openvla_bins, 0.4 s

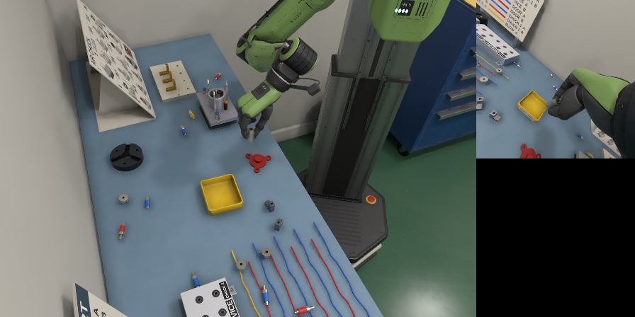R 33 -66 999, -13 68 72, -87 28 -41, 5, tips 16 33 124, 16 61 125, 7 45 63, -10 43 56. Base. Camera 927, 1 -66 -76

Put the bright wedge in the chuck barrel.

128 128 129 128 128 128 0 128 128 128 128 128 128 128 128 128 128 128 128 128 128 113
